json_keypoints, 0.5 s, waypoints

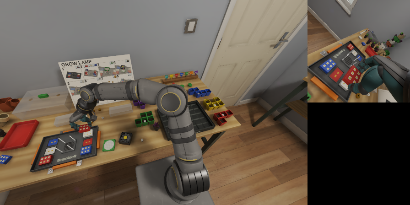R 382 389 115, 0 -1 -100, 3 100 -1, 40, tips 12 14 104, 19 66 105, 3 66 105. Base. Camera 16 138 604, 65 -18 -74, -26 -96 0
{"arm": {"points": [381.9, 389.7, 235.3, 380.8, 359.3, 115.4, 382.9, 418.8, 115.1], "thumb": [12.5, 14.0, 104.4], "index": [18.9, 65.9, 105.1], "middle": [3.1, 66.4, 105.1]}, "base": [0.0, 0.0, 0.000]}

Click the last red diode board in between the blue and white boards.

{"arm": {"points": [359.8, 413.5, 173.8, 359.0, 390.9, 53.8, 358.9, 435.6, 53.7], "thumb": [16.6, 52.9, 89.1], "index": [17.4, 39.3, 97.1], "middle": [3.3, 50.8, 100.9]}}
